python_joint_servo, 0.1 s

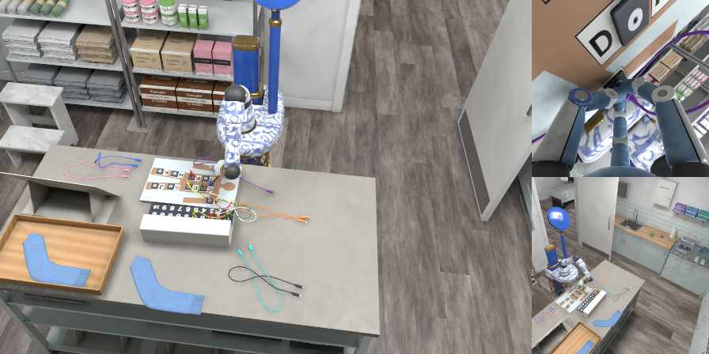R joints -5 41 -2 107 -20 76 166, 353 -68 43, -62 -39 -68, -59 -33 73, 0, tips 0 0 140, 11 2 145, -9 5 145. Torso joints 529. Base. Camera 1857 306 1796, -64 -6 -76, -11 99 1
arm.servo_j([-0.093, 0.720, -0.037, 1.864, -0.346, 1.329, 2.893])
arm.gripper.move(0.000)
arm.move_thumb(0.000, 0.000, 0.140)
arm.move_index(0.011, 0.002, 0.145)
arm.move_middle(-0.009, 0.005, 0.145)
torso.move(0.529)
base.move(0.000, 0.000, 0.000)

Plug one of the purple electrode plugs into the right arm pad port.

arm.servo_j([-0.089, 0.725, -0.036, 1.866, -0.345, 1.312, 2.890])
arm.gripper.move(0.030)
arm.move_thumb(0.000, 0.015, 0.128)
arm.move_index(-0.023, -0.013, 0.116)
arm.move_middle(0.024, -0.014, 0.115)
